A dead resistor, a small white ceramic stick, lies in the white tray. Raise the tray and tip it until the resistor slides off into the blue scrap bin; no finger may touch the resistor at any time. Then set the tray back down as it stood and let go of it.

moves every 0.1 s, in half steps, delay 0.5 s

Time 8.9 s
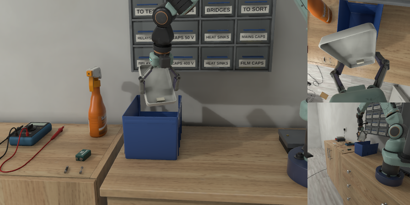C515 R502552475492594533597500523079e559468440

R498518534550514503500
R500514530550510501500
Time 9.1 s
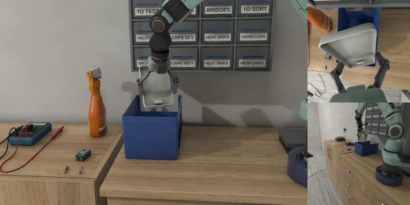C515 R501555479494589546599500513079e555471438

R500512526550508501500
R500508524552506499500
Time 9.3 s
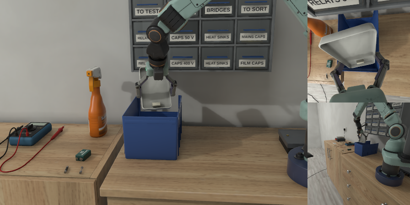C515 R500557482497582557600500506079e551475435

R501506520552504499500
R501502514552502499500
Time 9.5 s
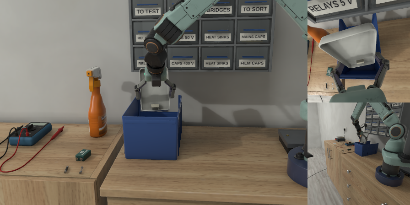C515 R500559484498576565600500503079e547479431

R501500508552500499500
R502496502552498499500
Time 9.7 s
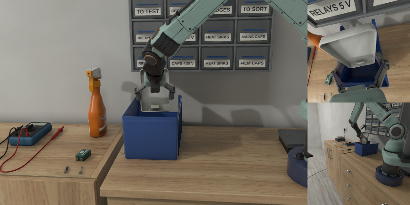C515 R500560487500564577600500499079e544484428

R502494496550496499500
R503490490548496499500
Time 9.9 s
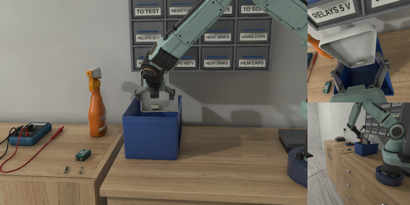C515 R500561489502552585600500498079e541490424

R501490488540496499500
R501490488532496500500
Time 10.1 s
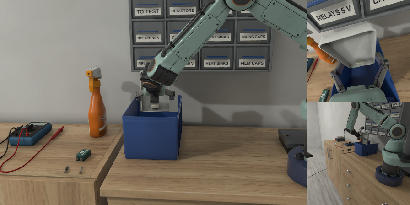C515 R500561490502543590600500498079e539497420

hold
hold
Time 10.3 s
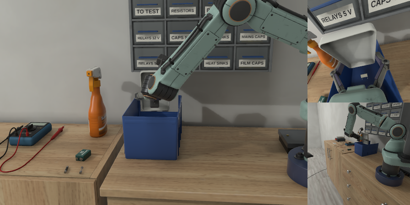C515 R500560490502529596600500498079e537503416

hold
hold
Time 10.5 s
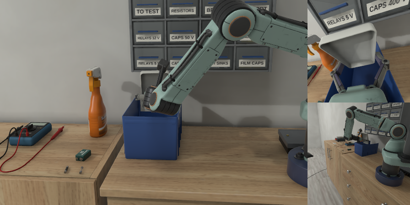C515 R501560489501517599600500499079e537509413

R496496498494498500500
R490492497484494499500
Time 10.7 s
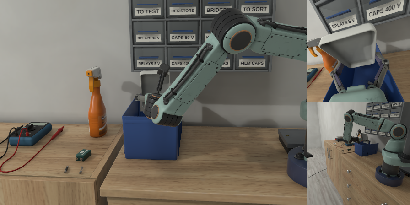C515 R501559488500508600600500500079e536512411

R484486495472488498500
R483482491464484498500
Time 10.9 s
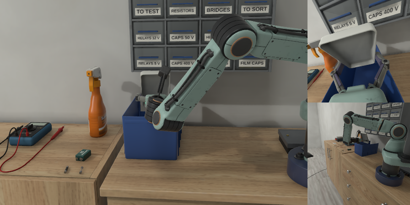C515 R501559488499506600600500501079e537513411

R481482487458480497500
R483484483456478495500
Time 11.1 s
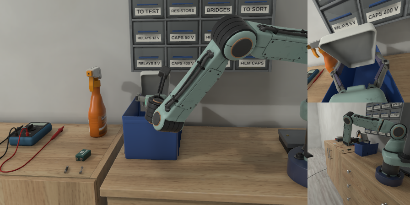C515 R501559488499506600600500501079e537513411

R485484481456478495500
R487486479456476493500
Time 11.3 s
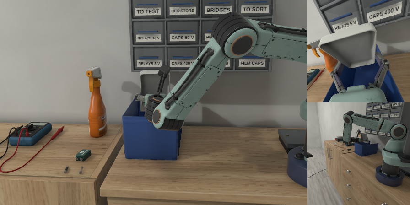C515 R500558488497510599600500503079e537508412

R491488477456476491500
R496490476456476491500
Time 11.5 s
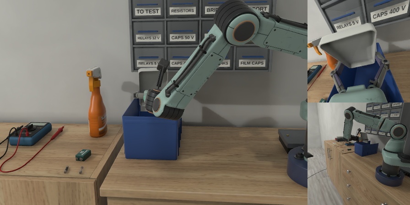C515 R498556487493520598600500507079e539500414

R502492474457476489500
R506492474457474487500
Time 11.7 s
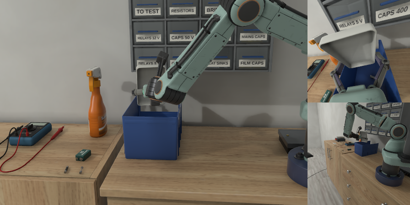C515 R497555486488532594599500513079e542492416

R512494475459472485500
R516494475459472485500
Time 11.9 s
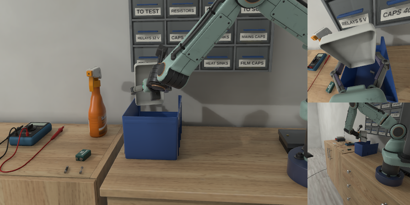C515 R496554484482546587598500521079e546485419

R522494475461472483500
R528494476461472481500
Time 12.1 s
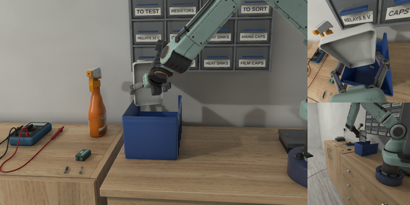C515 R496553482478554581597500526079e550479423

R533496478463470480500
R537498478465470480500
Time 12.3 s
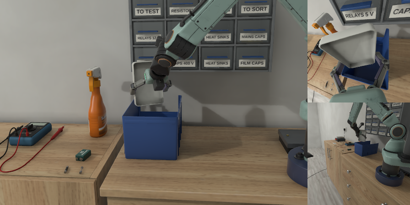C515 R496553480475564573595500533079e554474426

R543502479465468478500
R547504479467468478500
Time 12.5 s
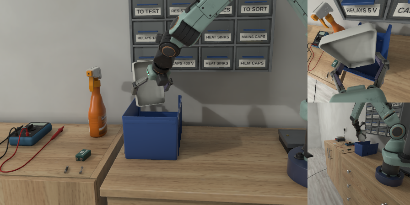C515 R498553478473572563592500540079e558470430

R551506479467468476500
R553508479469468476500
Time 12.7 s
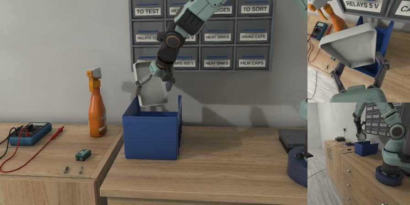C515 R500552476472580553588500547079e562466433

R557512480472468474500
R559516480472468472500
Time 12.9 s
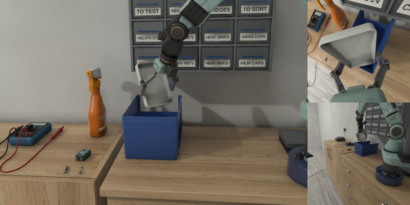C515 R503552475473586543584500554079e565464436

R561518480474468470500
R563522480474468468500
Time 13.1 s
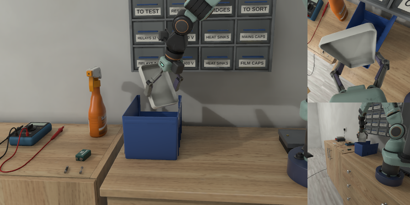C515 R507553473475591532579500561079e568462439

R563524482476468468500
R563528484478468469500
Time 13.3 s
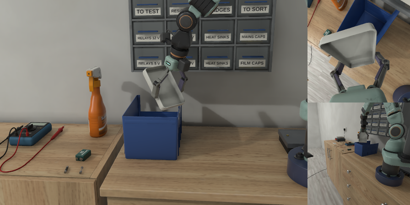C515 R511553471479595523573500568079e570461441

R563532486480466467500
R565534488480466465500
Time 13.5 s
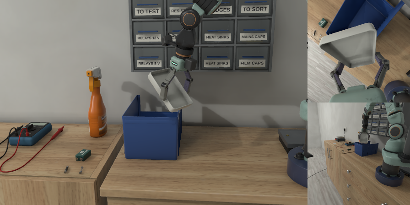C515 R516555470485598514567500574079e570461442

R565538492482468465500
R564544496484468463500
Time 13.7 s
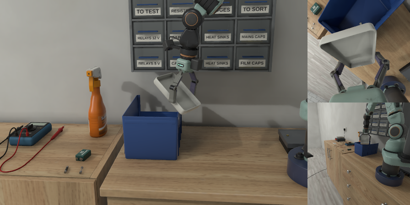C515 R522557468494600504558500581079e570461443

R562550504486468463500
R559560514486468463500
